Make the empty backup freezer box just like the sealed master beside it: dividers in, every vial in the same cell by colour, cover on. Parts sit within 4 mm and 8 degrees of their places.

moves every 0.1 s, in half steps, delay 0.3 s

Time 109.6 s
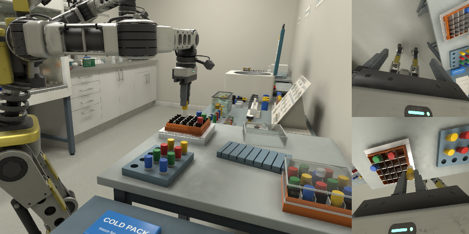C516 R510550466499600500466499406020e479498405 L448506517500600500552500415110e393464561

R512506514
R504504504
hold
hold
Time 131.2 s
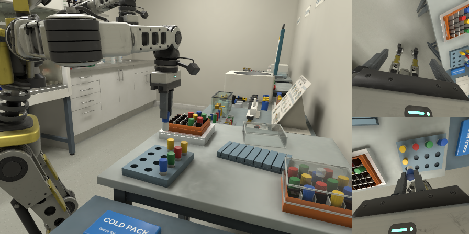C516 R494550430499600500466499406020e462500370 L448506517500600500552500415110e393464561

R539502612
R534504600
R530504584
R522506558
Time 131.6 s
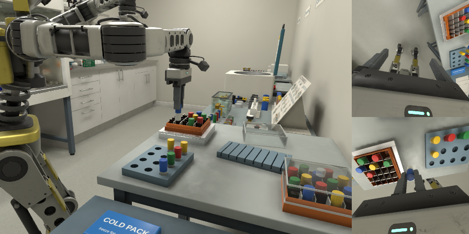C516 R503551456499600500466499406020e475500393 L448506517500600500552500415110e393464561

R513506532
R506504514
hold
hold
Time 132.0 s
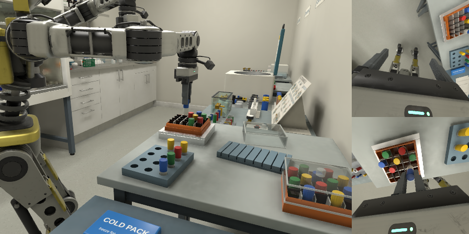C516 R509552472500600500466500406020e479500407 L448506517500600500552500415110e393464561

hold
R500500500
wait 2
R500518500
R500536500
R501540499
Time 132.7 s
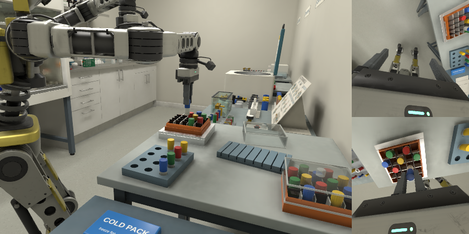C516 R509552473500600500466500406020e479500408 L448506517500600500552500415110e393464561

R501538499
R500538500
R500538500
R500530500
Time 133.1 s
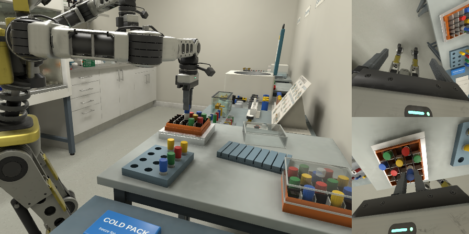C516 R509559473500600500466500406020e479504408 L448506517500600500552500415110e393464561

R500520500
R500510500
R500504500500500500512
R500502500
